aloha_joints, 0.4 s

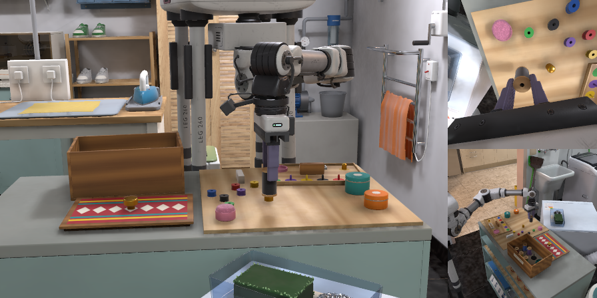R joints -21 101 89 71 80 95 46, 833 -166 91, 0 0 -100, -99 12 0, 29. Torso joints 560. Base. Camera 1835 -526 390, -94 25 -23, 26 97 -2
[-0.363, 1.768, 1.545, 1.247, 1.388, 1.654, 0.799, 0.26, 0.560, 0.000, 0.000, 0.000]

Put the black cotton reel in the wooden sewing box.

[-0.310, 1.824, 1.500, 1.405, 1.325, 1.678, 0.576, 0.00, 0.560, 0.000, 0.000, 0.000]
